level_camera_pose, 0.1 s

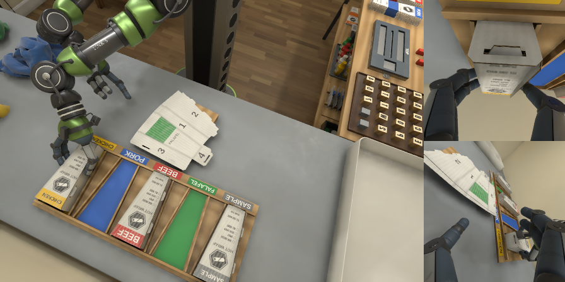R -249 578 438, 62 29 -73, -26 -80 -53, 90, tips 0 -54 146, 12 53 147, -12 53 147. L -342 628 226, -26 80 -54, 90 0 -44, 60, tips 0 46 145, 12 -31 146, -12 -31 147. Base. Camera 676, 6 89 44, 100 -7 0
R438645360562529427474420447090t500500500i500500500m500500500 L415657307474580446590500456060t500500500i500500500m500500500 B500500500

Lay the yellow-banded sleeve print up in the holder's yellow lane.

Ri500499499m500500499 L415658307473579445590500456045t500479498i500516497m500515497
